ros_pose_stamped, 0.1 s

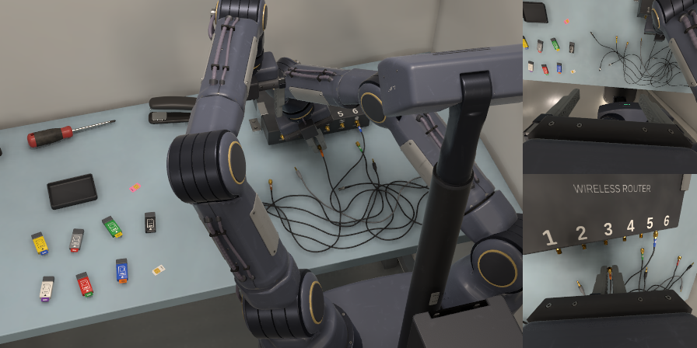R 562 -14 40, -3 -35 -94, -2 -94 35, 8. L 393 184 347, 0 0 -100, 0 -100 0, 110. Camera -687 410 1446, 64 -15 -75, -24 -97 -1
right_pose: {position: {x: 0.5617, y: -0.0138, z: 0.0403}, orientation: {x: 0.984, y: -0.014, z: -0.012, w: 0.179}}
right_gripper: {position: 0.0080}
left_pose: {position: {x: 0.3925, y: 0.1836, z: 0.3469}, orientation: {x: 1.000, y: 0.000, z: -0.001, w: 0.000}}
left_gripper: {position: 0.1100}

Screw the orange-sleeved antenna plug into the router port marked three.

right_pose: {position: {x: 0.5872, y: -0.0138, z: 0.0374}, orientation: {x: 0.974, y: -0.003, z: -0.012, w: 0.228}}
right_gripper: {position: 0.0000}
left_pose: {position: {x: 0.3923, y: 0.1838, z: 0.3469}, orientation: {x: 1.000, y: 0.000, z: 0.000, w: 0.000}}
